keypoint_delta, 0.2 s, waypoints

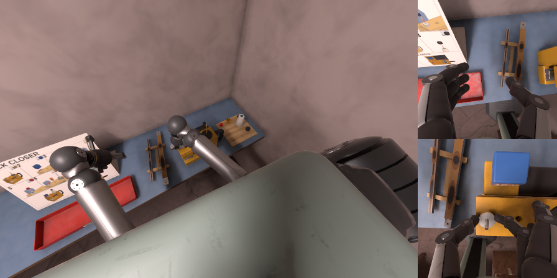R -147 659 367, -11 98 18, 80 -2 60, 26, tips 0 -24 145, 23 84 142, 0 20 146, -23 84 142. L -434 589 251, -13 92 38, 94 -1 33, 68, tips 0 44 145, 23 -42 147, 0 -42 147, -23 -42 147. Base. Camera 842, 0 85 52, 100 0 0

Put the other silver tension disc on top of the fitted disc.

R500500500504501503497501497t500499500i500500500m500500500r500499500 L500500500504500502495500499t500501500i500500500m500500500r500500500
